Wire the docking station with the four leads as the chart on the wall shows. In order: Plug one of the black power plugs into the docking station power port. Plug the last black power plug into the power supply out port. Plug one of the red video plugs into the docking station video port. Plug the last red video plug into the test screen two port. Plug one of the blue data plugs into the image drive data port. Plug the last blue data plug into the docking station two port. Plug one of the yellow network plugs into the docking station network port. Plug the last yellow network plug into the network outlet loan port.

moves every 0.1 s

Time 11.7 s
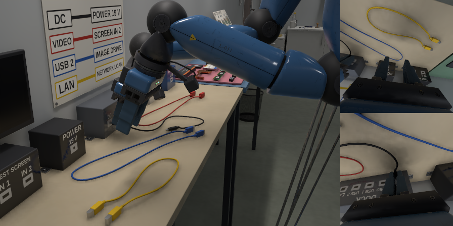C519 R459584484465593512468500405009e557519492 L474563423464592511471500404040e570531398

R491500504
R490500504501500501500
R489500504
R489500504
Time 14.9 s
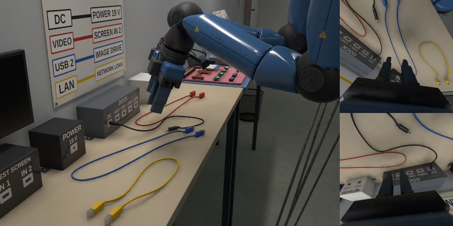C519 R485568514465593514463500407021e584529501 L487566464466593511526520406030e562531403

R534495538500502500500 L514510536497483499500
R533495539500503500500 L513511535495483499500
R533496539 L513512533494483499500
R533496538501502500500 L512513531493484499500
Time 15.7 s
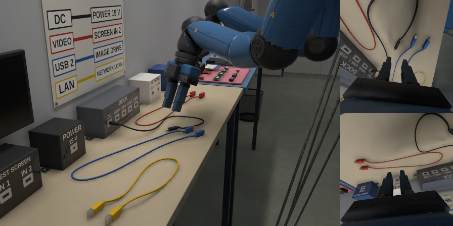C519 R512564545465592515458499409021e601531501 L497576491471593479568504427030e550521434

R518497521 L507507518496491500500
R512499513 L504504511498494499500
R506499506500501500500 L503501505
L501500501
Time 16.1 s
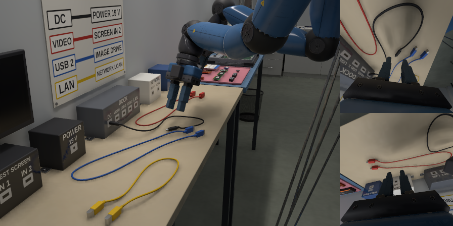C519 R519563554466592516457500410021e602531500 L500579498475592469576500435030e547516443

hold
hold
hold
hold
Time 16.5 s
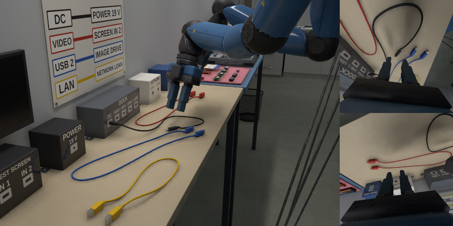C519 R519563554466592517456500410021e602531500 L500579498475592470576500435030e547516443

L500501499500502500500
L500503498500505500500
L500506497500509500500
L500508496500512500500
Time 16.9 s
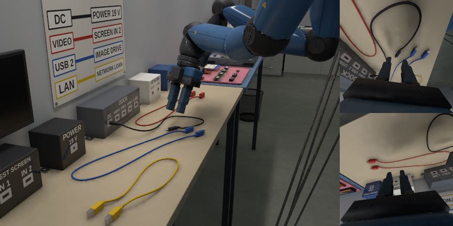C519 R519563554466592517456500410021e602531500 L500580498473592471573500431030e548518441

L500509495500513500500
L499510495500514500500
L499510496500512500500
L499510497500508500500
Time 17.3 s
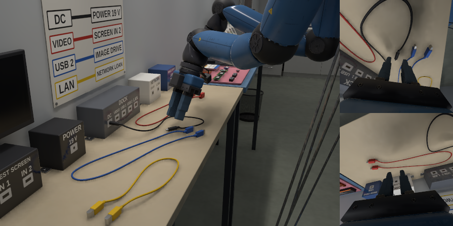C519 R519563554466592517456500410021e602531500 L499585495468592478556499417030e551521436

L498512498501505500500
L497514498
L498513498
L498511499
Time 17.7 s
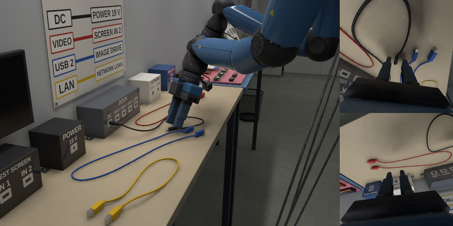C519 R519563554466592517456500410021e602531500 L498590494467592480552500415030e551522435

L499506499
hold
L501500500
L501500500500500500470
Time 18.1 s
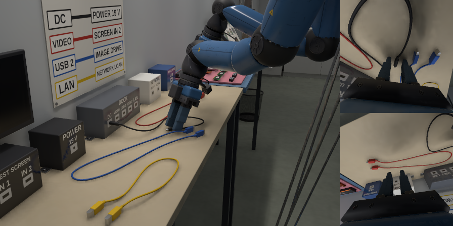C519 R519563554466592517456500410021e602531500 L498592494467592480552500415030e551521435

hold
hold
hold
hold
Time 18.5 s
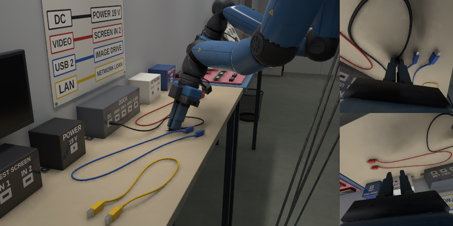C519 R519563554466592517456500410021e602531500 L498592494467592480552500415010e551521435

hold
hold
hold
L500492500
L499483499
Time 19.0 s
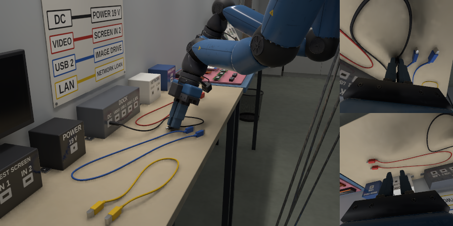C519 R519563554466592517456500410021e602531500 L498591494467592480552500415010e551522435

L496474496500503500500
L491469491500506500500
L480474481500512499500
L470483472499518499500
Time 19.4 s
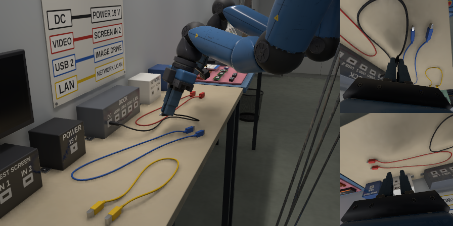C519 R519563554466592517456500410021e602531500 L492578488466593485540500408010e551524429

L465487467500522499500
L464488466500523499500
L464491465500523500500
L464493466500523501500
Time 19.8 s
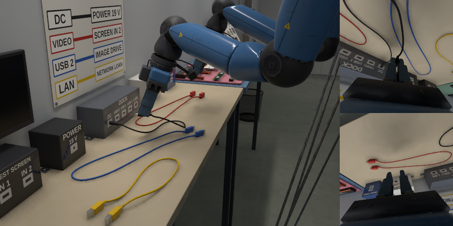C519 R519563554466592517456500410021e602531500 L476574473464593498506500400010e551528417

L466495468500523502500
L468497470499521502500
L472498474499518502500
L478499479500514502500
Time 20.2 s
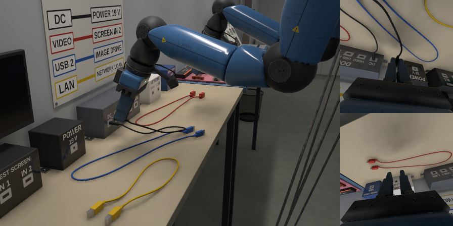C519 R519563554466592517456500410021e602531500 L463573460463592509476500403010e551528411

L485499485500510501500
L491499490500507501500
L495499495
L499500499
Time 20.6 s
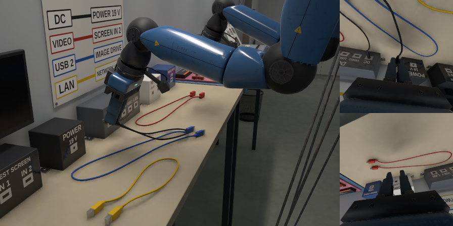C519 R519563554466592517456500410021e602531500 L459572457463592513468500405010e550529409

hold
hold
hold
hold
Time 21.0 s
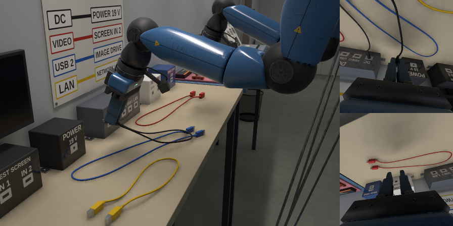C519 R519563554466592517456500410021e602531500 L460573457463592512468500405010e550529409

L497501493
L492502485
L488503478
L486504473500500499500
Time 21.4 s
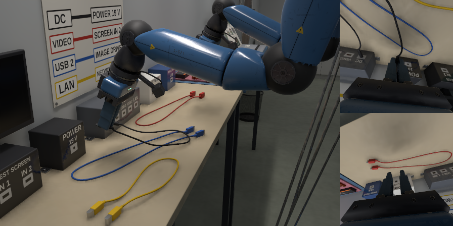C519 R519563554466592517456500410021e602531500 L456574449463592513468500405010e549529408

L485505471
L485506473
L488510482
L491513491
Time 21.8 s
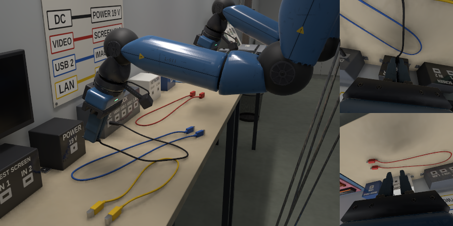C519 R519563554466592517456500410021e602531500 L450578440464592513468500405010e547528406

L493515498
L494515501
L494511502
L494506502
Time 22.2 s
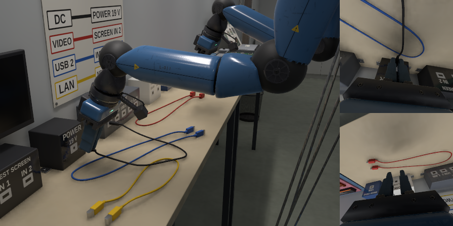C519 R519563554466592517456500410021e602531500 L447583440463592512468500405010e545528406

L494503502
L493501502
L493500503
L493499503
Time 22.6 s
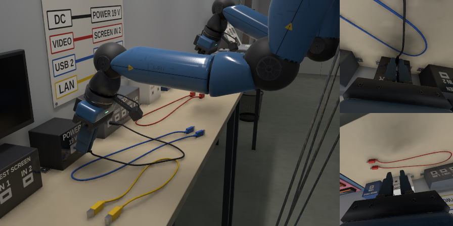C519 R519563554466592517456500410021e602531500 L444584441464592512468500405010e541527407

L492499503
L490499503
L489499504
L488499504
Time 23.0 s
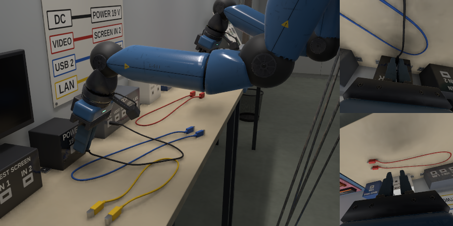C519 R520563554465592517456500410021e602531500 L443584441465593512468500405010e539526408

L488499504
hold
L495499502
L497499501
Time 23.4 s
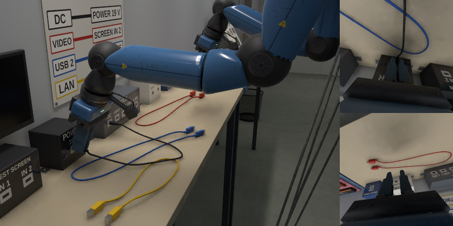C519 R519563554466592517456500410021e602531500 L443584442465593512468500405010e538525409

L499499500
L501499500
L501499500
hold
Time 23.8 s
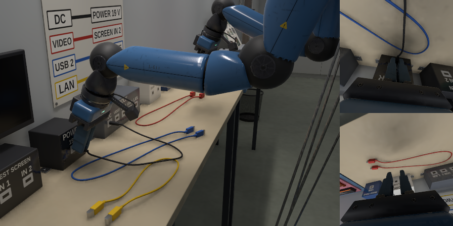C519 R519563554466592517456500410021e602531500 L443584442464592512468500405010e539526408

hold
R501500501500502500508
R502500503498505500500 L500499500500500500512
R502501506497509499500
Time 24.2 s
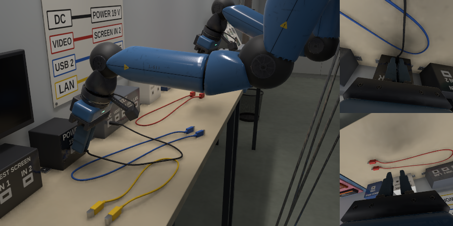C519 R519563555467593517451498413023e602531501 L443584442464592512468500405010e539526408

R503502508496512499500 L500498500
R504502510494516499500 L501492500
R505502513493519499500 L503486499
R506503515492522498500 L505480498
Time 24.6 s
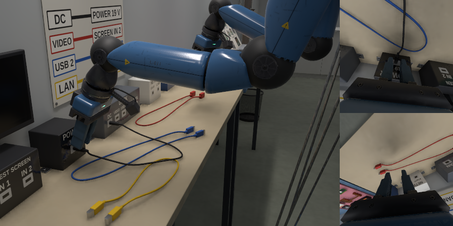C519 R521564560473595516430492429029e598531503 L443580441464592512468500405022e540526408

R507504515491525498500 L505476498
R507504516491527498500 L504479499
R506505517491527498500 L503486499
R506507517491528498500 L501493499
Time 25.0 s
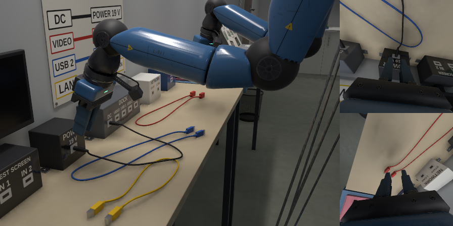C519 R524567567482598511408487464029e593530508 L445572441463592512468500405022e541527407

R507508517492528497500 L500497500
R507508517494528497500
R507509517494528497500
R506510517494527496500
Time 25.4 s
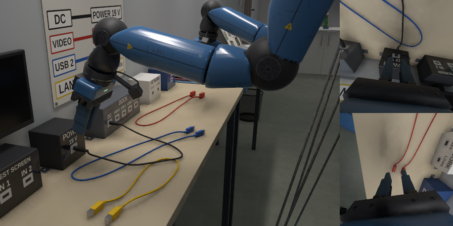C519 R527571575491599507401490508029e588529514 L445572441464592512468500405022e541527407

R506509516495526496500
R506509514496524496500
R505508512496521497500
R504506510497517498500
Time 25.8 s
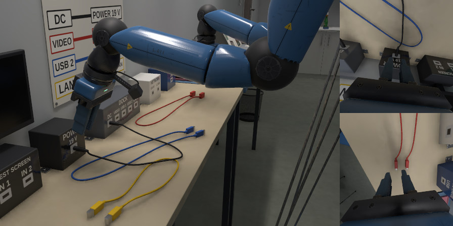C519 R529575581498600502409497542029e584527520 L445572441464592512468500405022e541527407

R503505507498513498500
R502503505499509498500
R502502503499506499500
hold
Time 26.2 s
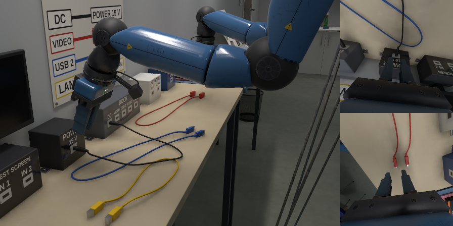C519 R530576583500600500415500553029e582526523 L445572441464592512468500405022e541527407

R500500501500501500500
hold
hold
hold
R500507500
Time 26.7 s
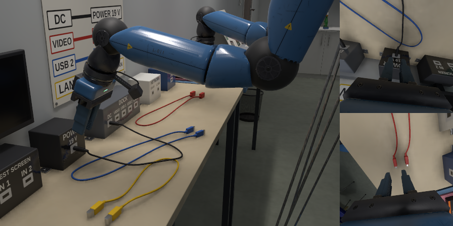C519 R529577583500600500415500553029e582526523 L445572441464592512468500405022e541527407

R500516499
R501521499
R501523500
R500521500
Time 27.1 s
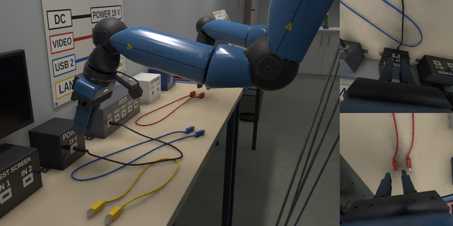C519 R530586583500600500415500553029e582526523 L445572441464592512468500405022e541527407

R500517500
R500514500
R500512500
R500507500
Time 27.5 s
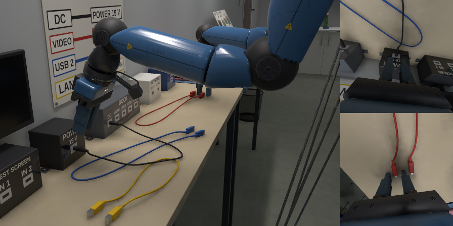C519 R530592583500600500415500553029e582526523 L445572441464592512468500405022e541527407

hold
hold
R500500499500500500470
hold
hold
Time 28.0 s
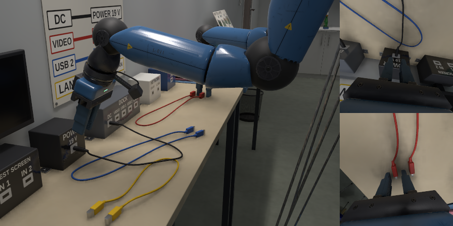C519 R529593583500600500415500553029e582526523 L445572441464592512468500405022e541527407

hold
hold
hold
hold
hold
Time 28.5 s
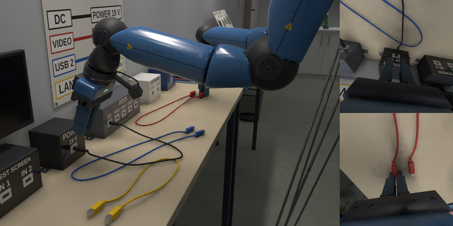C519 R529593583500600500415500553010e582526523 L445572441464592512468500405022e541527407

R501491500 L504499506501501500503
R500483500500499501500 L509497514503501499500
R498477498499496502500 L516495523505502498500
R496475495498493503500 L521493531506502497500
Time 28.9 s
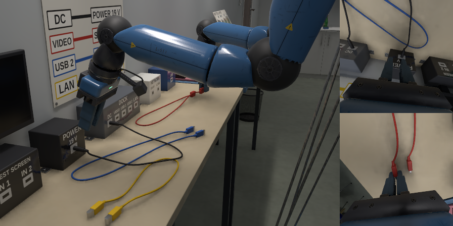C519 R529586583498600500414499551010e583526522 L449571447465592517466504406025e543527408

R492482491496488505500 L525492538508502496500
R487491487495482508500 L528491542509503495500
R484494485494478511500 L529491544509503495500
R483494482493475512500 L528491544509503496500
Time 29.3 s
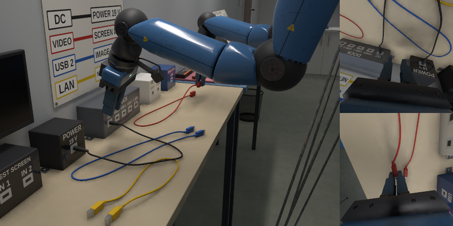C519 R524581577488599491404491528010e583526522 L460567465472591529463518409025e546528410

R483494481493474513500 L529492544510503496500
R482493480494474514500 L529493544510503495500
R482492480495475515500 L529494544510504495500
R482492481496475515500 L529495544510504496500
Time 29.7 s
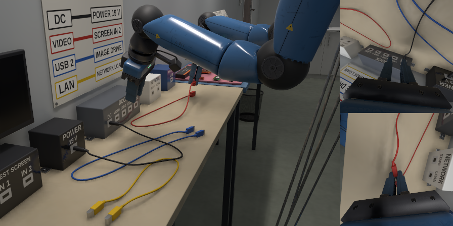C519 R517578570476594477403475495010e583526523 L471564482478588542461531413025e548528413

R482492481497476516500 L530496544510503496500
R482492481498476518500 L530497544510503496500
R483493481498477519500 L529499544510503496500
R484492482498478519500 L529500544510503496500
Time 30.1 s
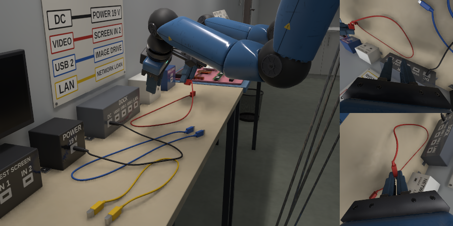C519 R509575561465585462421451463010e582526523 L484563502485582555460546421025e550527416

R485492484499481517500 L529500545510503496500
R487493486500484515500 L529502544510503496500
R490495488499486512500 L528503544510503496500
R492496491499489510500 L528502543510503496500
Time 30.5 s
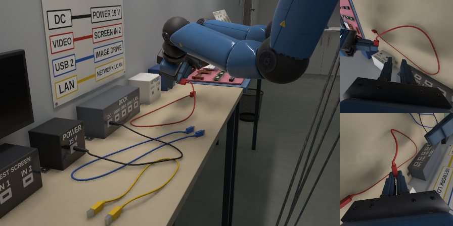C519 R503572554457574448451433445010e581525524 L498564524494573568460561432025e550526421

R495497494500493507500 L525501538509502497500
R497498496500496504500 L522502532507502497500
R499499498500498502500 L516501524505502498500
R500499499500499501500 L510501515504501499500
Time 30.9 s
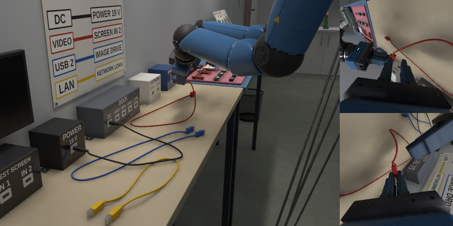C519 R501571552456571445461429441010e580525525 L508565539499565576460569440025e550525426

L504500507
hold
hold
hold
hold
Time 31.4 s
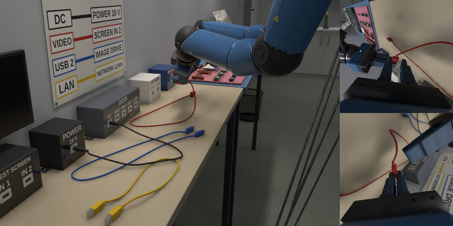C519 R501571552456570445461429441010e580525525 L509565541499564577460571441025e550524427

L501503504501501501500
L501507508502502503500
L500509510503502503500
L501509511502502502500
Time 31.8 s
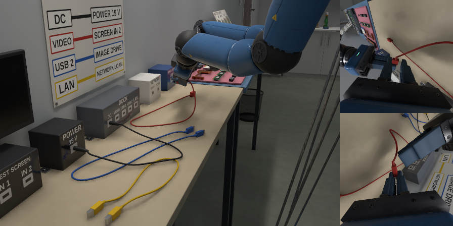C519 R501571552456571445461429441010e580525525 L509567544499562579457571444025e550524429

L501508511501501502500
L500507510
L500507508
L500505507
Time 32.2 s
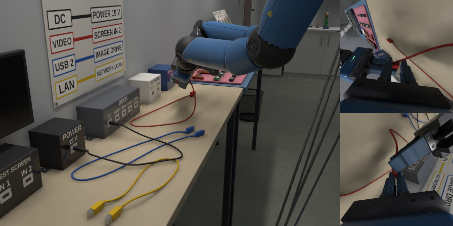C519 R501571552456571445461429441010e580525525 L509571548499561579455571445025e548522433

L500503504
hold
hold
L501500499500500500475
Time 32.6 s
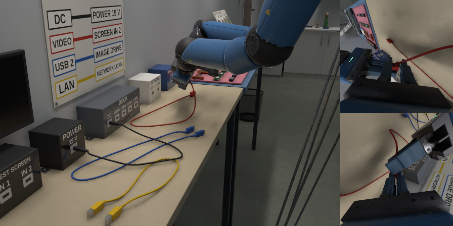C519 R501571552456571445461429441010e580525525 L509572549499561579455571445025e548521434

hold
L500499500
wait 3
R500500500500500500520
hold
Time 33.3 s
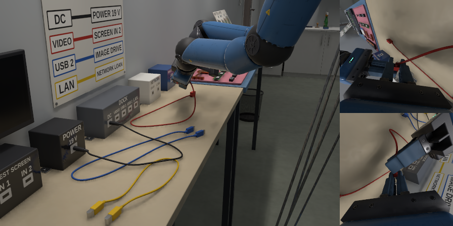C519 R501571552456570445461429441010e580525525 L509572549499561579455571445019e548521434

hold
hold
hold
hold
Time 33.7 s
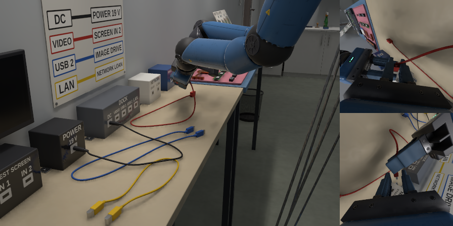C519 R501571552456570445461429441030e580525525 L509572549499561579455571445019e548521434

R502497502
R505492505
R509486510501500500510
R514480516502500499500
